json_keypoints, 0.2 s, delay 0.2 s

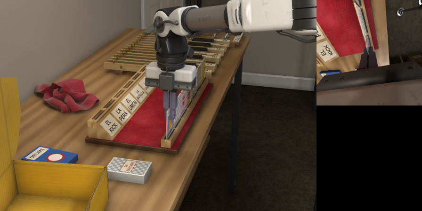R 575 117 90, 1 0 -100, -98 18 -1, 1. Camera 481 1185 571, 11 -91 -39, -99 -11 -1
{"arm": {"points": [574.2, 117.1, 209.7, 585.7, 115.6, 89.8, 565.3, 119.4, 89.6]}}

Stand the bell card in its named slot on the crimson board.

{"arm": {"points": [591.4, 110.5, 263.8, 602.4, 109.2, 143.8, 582.3, 112.9, 143.7]}}
